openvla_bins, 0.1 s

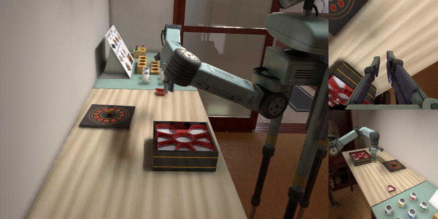R 17 -97 1309, -7 92 38, 63 -26 73, 15. Base. Camera 621, 4 -90 -43

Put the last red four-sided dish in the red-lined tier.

126 119 146 129 118 122 32 128 128 128
